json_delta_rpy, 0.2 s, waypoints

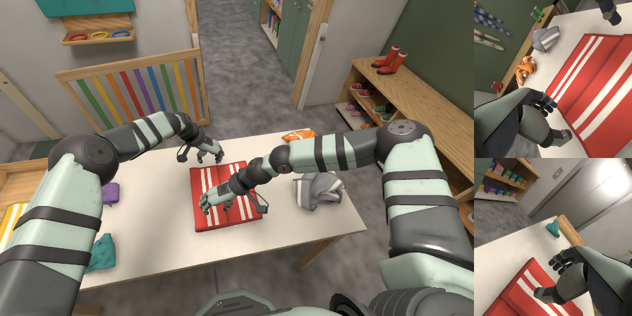R 407 1 87, 0 18 -98, -2 98 18, 44, tips 13 11 105, 18 68 105, 4 68 105, -11 68 102. L 598 5 85, 8 17 -98, -2 98 17, 44, tips 12 -11 104, 17 -68 105, 4 -68 105, -10 -68 102. Base. Head -10 52. Camera 130 -14 693, 60 -11 -79, -17 -99 0

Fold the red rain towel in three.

{"right": {"position": {"x": 3.3, "y": -17.5, "z": 2.3}, "rotation": {"roll": -1.5, "pitch": -0.2, "yaw": 0.0}, "grip": 0.49, "thumb": {"thumb_x": 0.0, "thumb_y": 4.0, "thumb_z": 0.0}, "index": {"index_x": 0.0, "index_y": -4.0, "index_z": 0.0}, "middle": {"middle_x": 0.0, "middle_y": -3.0, "middle_z": 0.0}, "ring": {"ring_x": 0.0, "ring_y": -4.0, "ring_z": 0.0}}, "left": {"position": {"x": -4.4, "y": 6.0, "z": 2.0}, "rotation": {"roll": -1.4, "pitch": 0.8, "yaw": 0.0}, "grip": 0.49, "thumb": {"thumb_x": 0.0, "thumb_y": -4.0, "thumb_z": 0.0}, "index": {"index_x": 0.0, "index_y": 4.0, "index_z": 0.0}, "middle": {"middle_x": 0.0, "middle_y": 3.0, "middle_z": 0.0}, "ring": {"ring_x": 0.0, "ring_y": 3.0, "ring_z": 0.0}}, "head": {"pan": 0.1, "tilt": 0.0}}
